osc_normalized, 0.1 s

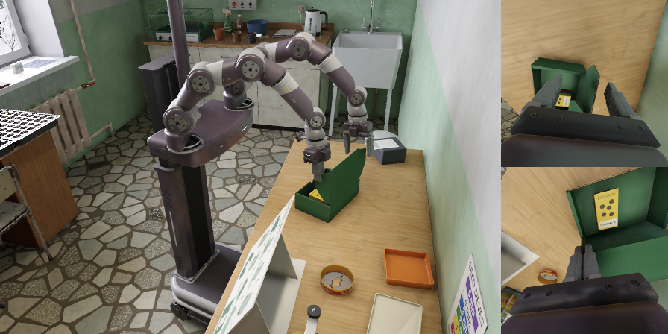R 500 -6 177, 13 -3 -99, 26 97 1, 6. L 575 224 180, 14 -6 -99, 98 -15 14, 80. Base. Camera 891 -1124 947, -44 73 -52, 87 49 -5

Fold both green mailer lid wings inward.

[0.000, 0.000, 0.000, 0.000, 0.000, 0.000, 1.00, 0.018, 0.027, -0.001, -0.015, 0.006, -0.008, -0.13, 0.000, 0.000, 0.000]
